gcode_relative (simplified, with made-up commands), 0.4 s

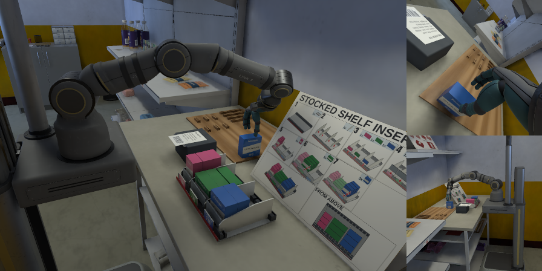R 585 -41 108, -1 0 -100, 8 100 0, 48, tips 13 9 105, 18 70 106, 3 69 105. Base. Camera 67 -730 495, 39 81 -44, 90 -42 3

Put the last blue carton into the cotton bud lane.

G91 G1 X-0.1 Y-0.7 Z-15.5 A0.0 B0.0 C0.0 S38.1
M100 (thumb) -0.1 5.3 0.0
M100 (index) 0.0 -4.2 0.0
M100 (middle) 0.0 -5.2 0.0
